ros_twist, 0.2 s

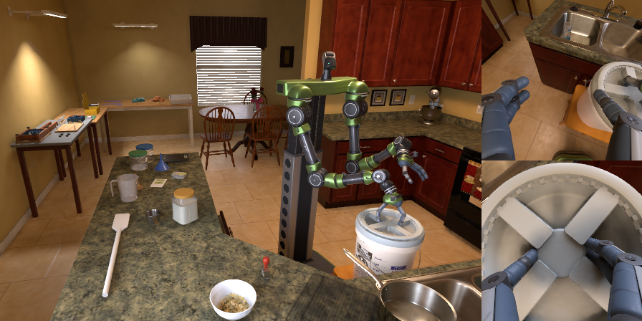R 636 -51 1014, 30 -39 -87, -79 -61 0, 72, tips 0 -45 145, 12 44 147, -12 45 147. L 562 231 1163, 77 0 -64, 0 -100 1, 99, tips 0 59 146, 12 -58 147, -12 -58 147. Base. Camera 1522 -1388 1859, -82 45 -35, 48 88 1

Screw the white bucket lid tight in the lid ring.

right_twist: {linear: {x: 0.003, y: -0.003, z: -0.001}, angular: {x: -0.03, y: -0.02, z: -0.34}}
right_gripper: {position: 0.057}
right_thumb: {thumb_x: 0.000, thumb_y: 0.000, thumb_z: 0.000}
right_index: {index_x: 0.000, index_y: 0.000, index_z: 0.000}
right_middle: {middle_x: 0.000, middle_y: 0.000, middle_z: 0.000}
left_twist: {linear: {x: 0.002, y: 0.001, z: -0.001}, angular: {x: 0.00, y: 0.00, z: 0.00}}
left_gripper: {position: 0.100}
left_thumb: {thumb_x: 0.000, thumb_y: 0.000, thumb_z: 0.000}
left_index: {index_x: 0.000, index_y: 0.000, index_z: 0.000}
left_middle: {middle_x: 0.000, middle_y: 0.000, middle_z: 0.000}
cmd_vel: {linear: {x: 0.000, y: 0.000}, angular: {z: 0.00}}
